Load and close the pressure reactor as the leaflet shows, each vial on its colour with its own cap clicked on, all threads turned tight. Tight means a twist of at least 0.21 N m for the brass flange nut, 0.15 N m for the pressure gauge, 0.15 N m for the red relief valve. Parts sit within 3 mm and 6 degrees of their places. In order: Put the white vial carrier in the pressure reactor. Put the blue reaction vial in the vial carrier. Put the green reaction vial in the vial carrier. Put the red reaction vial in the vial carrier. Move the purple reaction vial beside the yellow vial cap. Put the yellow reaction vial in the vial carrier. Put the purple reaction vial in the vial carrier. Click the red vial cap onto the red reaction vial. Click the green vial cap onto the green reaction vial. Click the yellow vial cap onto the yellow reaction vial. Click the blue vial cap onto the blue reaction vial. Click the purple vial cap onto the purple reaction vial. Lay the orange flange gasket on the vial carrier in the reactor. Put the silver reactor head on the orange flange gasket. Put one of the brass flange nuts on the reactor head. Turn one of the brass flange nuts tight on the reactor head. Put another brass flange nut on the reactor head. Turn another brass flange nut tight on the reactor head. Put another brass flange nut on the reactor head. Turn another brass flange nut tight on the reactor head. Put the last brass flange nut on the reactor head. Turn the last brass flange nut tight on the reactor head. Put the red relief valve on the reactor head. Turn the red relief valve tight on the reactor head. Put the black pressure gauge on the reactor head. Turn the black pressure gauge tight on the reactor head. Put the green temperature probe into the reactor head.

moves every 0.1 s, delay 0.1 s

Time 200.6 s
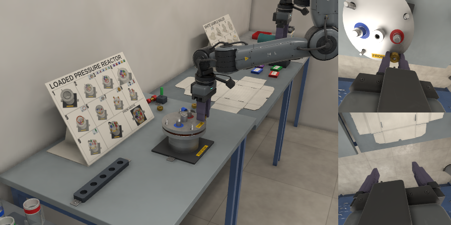C527 R627611657500600500547500588094e710560625 L531650538500600500551500586026e614575515

L499500501500556500500
L499500501500555501500
L499500501500555501500
L499500501500556500500
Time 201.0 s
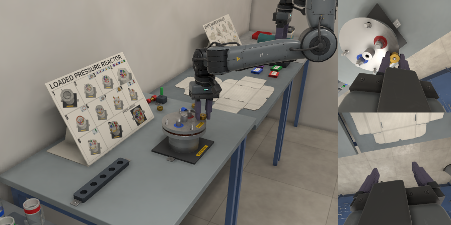C527 R627611657500600500547500588094e710560625 L531650538500600500600500507026e606575508

L499500501500556500500
L500500501500555501500
L500501501500555501500
L500501501500555500500e472484474
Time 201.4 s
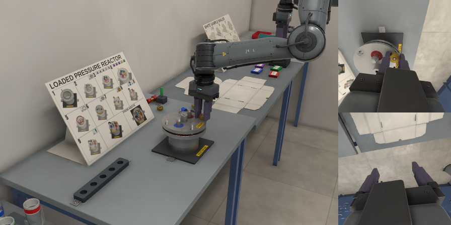C527 R627611657500600500547500588094e710560625 L531650538500600500577500437026e594571495

L500501501500555500500
L501501501500555500500e474485482
L501501501500555500500
L501501501500555500500e477485488
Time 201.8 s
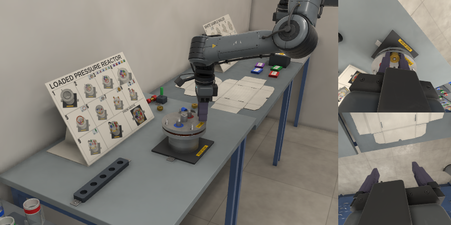C527 R627612657500600500547500588094e709560625 L531650538500600500492500400026e581563484

L501501501500555500500
L501501500500556500500
L501501500500556500500e481487494
L501501500500555500500
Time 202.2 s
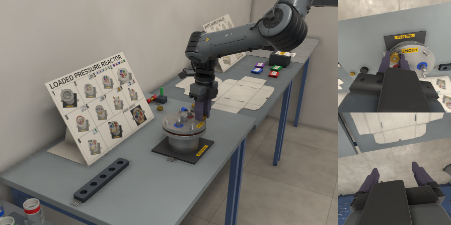C527 R627611657500600500547500588094e710560625 L531650539500600500420500441026e571556479

L501501500500555500500
L501501500500553500510e486489498
L501501499500539500500
L501501499500523500500
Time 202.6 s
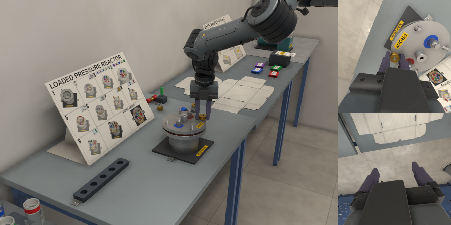C527 R627611657500600500547500588094e710560625 L531650539500600500401500510026e564551477

L500500500500510500500
L499499502500503500500
hold
L500500500
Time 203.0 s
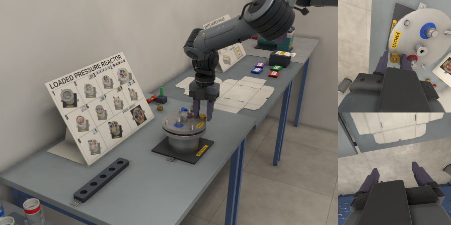C527 R627611657500600500547500588094e709560625 L531651538500600500409500541036e562549477

hold
hold
hold
L500500501500486500500
L500500501500470500500
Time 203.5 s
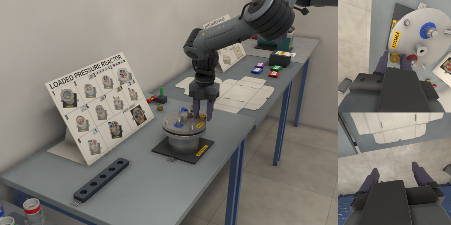C527 R627611657500600500547500588094e709560625 L531651539500600500407500538036e562549477

L500500500500458500500
L499500499500450500500e517513503
L499500500500447500500
L500501500499446500500
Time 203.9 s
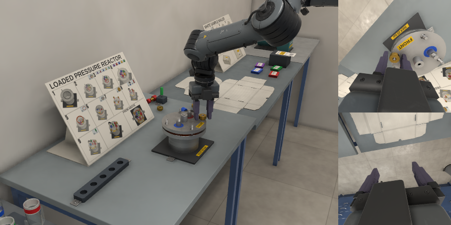C527 R627611657500600500547500588094e709560625 L531650539500600501402500482036e567553478

L499500500499446500500e519514507
L500500500500446500500
L500500499500446500500e523515510
L499500499499446501500
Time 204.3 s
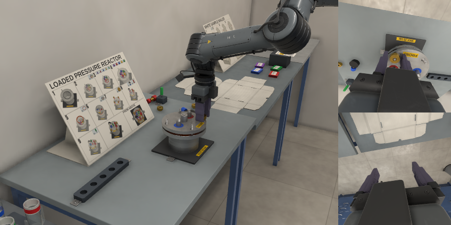C527 R627611657500600500547500588094e710560625 L531651539501600501448501415036e575559481

L500500500499446500500
L500500500500446500500e525515518
L500500500500446500500
L501501500500447500500e528515523
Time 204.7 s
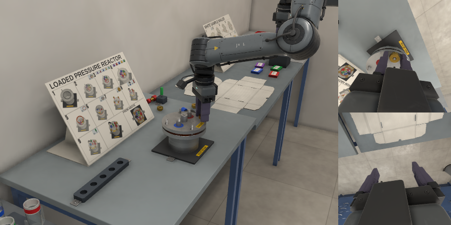C527 R627611657500600500547500588094e710560625 L531651538500600500538500408036e586566488

L500500500499446500500
L500500500499446500500
L500500501500447501500
L500500500500446501500
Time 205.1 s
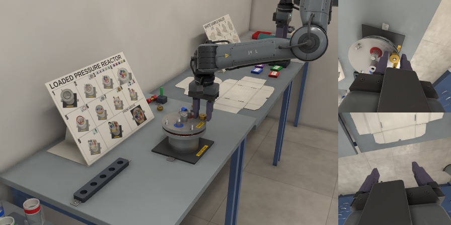C527 R627611657500600500547500588094e710560625 L531651538500600500594500466036e598572499

L500500500500446500500
L500500501500447500500
L500499500499447500500
L500500500499446500500
